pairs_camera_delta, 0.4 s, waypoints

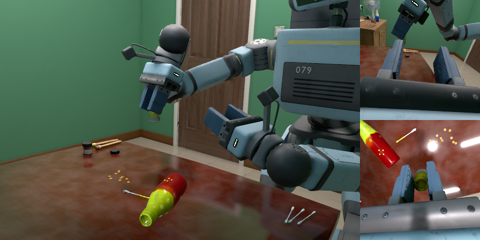R -69 -32 743, -32 94 -7, -68 -18 71, 23. L 87 -8 648, -60 -51 62, 76 -13 64, 50. Camera 326, 3 -97 -22

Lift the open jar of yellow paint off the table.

R: position x=+70 y=-19 z=-35 rotation rx=+0.2 ry=-1.9 rz=-0.4 grip=-4 | L: position x=-23 y=-8 z=+26 grip=-3
